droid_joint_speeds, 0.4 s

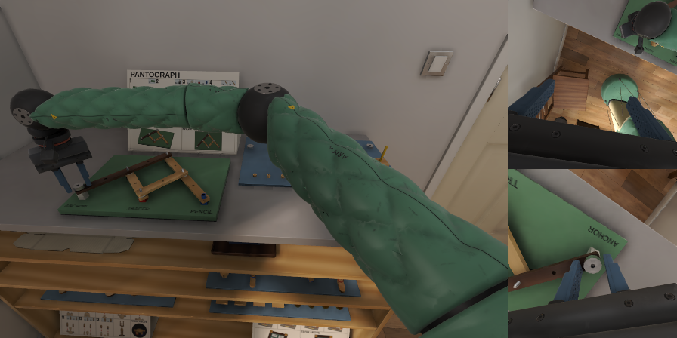R joints 96 -13 -92 70 -83 88 -133, 701 409 66, 0 0 -100, -57 82 0, 34. L joints 169 67 -134 101 122 -116 30, 548 542 485, 0 0 -100, 0 -100 0, 110. Torso joints 538. Base. Head -6 34. Camera 149 -2 465, 82 -10 -57, -11 -99 1

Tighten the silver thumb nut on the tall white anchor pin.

[0.00, 0.00, 0.00, -0.01, 0.01, 0.00, 0.08, 1.00, 0.00, 0.00, 0.00, 0.00, 0.00, 0.00, 0.00, 0.00, 0.000, 0.000, 0.000, 0.000, 0.00, 0.00]
